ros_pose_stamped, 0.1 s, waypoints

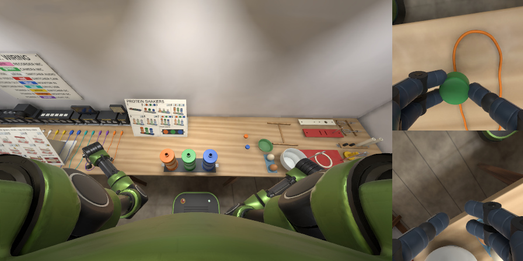R 193 -518 166, 0 0 -100, 48 88 0, 16, tips 0 -17 145, 12 16 147, -12 16 147. L 368 599 66, 0 1 -100, 24 97 1, 21, tips 0 18 143, 12 -20 146, -12 -21 146. Base. Camera 100 1 924, 50 0 -86, 0 -100 0
right_pose: {position: {x: 0.1933, y: -0.5181, z: 0.1656}, orientation: {x: 0.247, y: 0.969, z: 0.002, w: 0.002}}
right_gripper: {position: 0.0162}
right_thumb: {thumb_x: 0.0000, thumb_y: -0.0174, thumb_z: 0.1452}
right_index: {index_x: 0.0115, index_y: 0.0159, index_z: 0.1468}
right_middle: {middle_x: -0.0115, middle_y: 0.0159, middle_z: 0.1466}
left_pose: {position: {x: 0.3681, y: 0.5985, z: 0.0659}, orientation: {x: -0.122, y: -0.993, z: -0.005, w: 0.000}}
left_gripper: {position: 0.0211}
left_thumb: {thumb_x: 0.0000, thumb_y: 0.0181, thumb_z: 0.1433}
left_index: {index_x: 0.0115, index_y: -0.0195, index_z: 0.1458}
left_middle: {middle_x: -0.0115, middle_y: -0.0208, middle_z: 0.1464}
base: {forward: 0.0000, left: 0.0000, turn_left: 0.000}

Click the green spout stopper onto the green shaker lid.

right_pose: {position: {x: 0.1932, y: -0.5188, z: 0.1652}, orientation: {x: 0.247, y: 0.969, z: 0.003, w: -0.001}}
right_thumb: {thumb_x: 0.0000, thumb_y: -0.0179, thumb_z: 0.1459}
right_index: {index_x: 0.0115, index_y: 0.0162, index_z: 0.1468}
right_middle: {middle_x: -0.0115, middle_y: 0.0165, middle_z: 0.1468}
left_pose: {position: {x: 0.3661, y: 0.5154, z: 0.1192}, orientation: {x: -0.156, y: -0.988, z: 0.001, w: 0.000}}
left_gripper: {position: 0.0075}
left_thumb: {thumb_x: 0.0000, thumb_y: -0.0110, thumb_z: 0.1282}
left_index: {index_x: 0.0115, index_y: 0.0065, index_z: 0.1347}
left_middle: {middle_x: -0.0115, middle_y: 0.0074, middle_z: 0.1343}
base: {forward: -0.0005, left: 0.0000, turn_left: 0.000}
